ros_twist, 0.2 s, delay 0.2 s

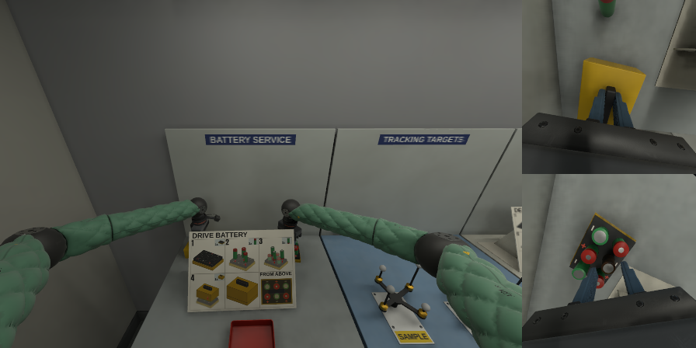R 893 -30 86, 0 0 -100, -67 -74 0, 42. L 876 402 74, 0 0 -100, -100 -4 0, 15. Base. Camera 160 15 788, 91 11 -41, 12 -99 0

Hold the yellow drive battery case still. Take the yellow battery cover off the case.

right_twist: {linear: {x: 0.002, y: 0.001, z: -0.029}, angular: {x: 0.00, y: 0.00, z: 0.00}}
right_gripper: {position: 0.042}
left_twist: {linear: {x: 0.000, y: 0.000, z: 0.000}, angular: {x: 0.00, y: 0.00, z: 0.00}}
left_gripper: {position: 0.000}
cmd_vel: {linear: {x: 0.000, y: 0.000}, angular: {z: 0.00}}
